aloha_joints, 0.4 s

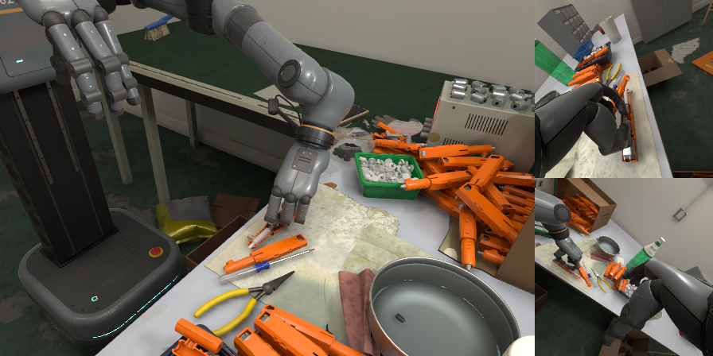R joints 60 65 -31 124 65 -98 60, 559 -175 1036, 0 0 -100, 100 0 0, 96, tips 17 -13 122, 29 106 123, 6 107 125, -18 107 121. L joints 83 21 -79 33 125 -62 -54, 704 29 768, -11 -1 -99, -29 96 2, 6, tips 17 -30 108, 25 -63 109, 6 -44 75, -13 -40 66. Torso joints 519. Camera 956 -388 1192, -46 67 -57, 82 58 2
[1.440, 0.364, -1.377, 0.578, 2.179, -1.087, -0.943, 0.07, 0.017, -0.030, 0.108, 0.025, -0.063, 0.109, 0.006, -0.044, 0.075, -0.013, -0.040, 0.066, 1.039, 1.137, -0.535, 2.156, 1.126, -1.709, 1.041, 1.00, 0.017, -0.013, 0.122, 0.029, 0.106, 0.123, 0.006, 0.107, 0.125, -0.018, 0.107, 0.121, 0.519]

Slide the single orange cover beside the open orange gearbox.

[1.453, 0.403, -1.385, 0.643, 2.180, -1.081, -0.908, 0.07, 0.017, -0.030, 0.108, 0.025, -0.063, 0.109, 0.006, -0.044, 0.075, -0.013, -0.041, 0.066, 1.038, 1.137, -0.534, 2.157, 1.127, -1.709, 1.041, 1.00, 0.017, -0.013, 0.122, 0.029, 0.106, 0.124, 0.006, 0.107, 0.125, -0.018, 0.107, 0.121, 0.519]
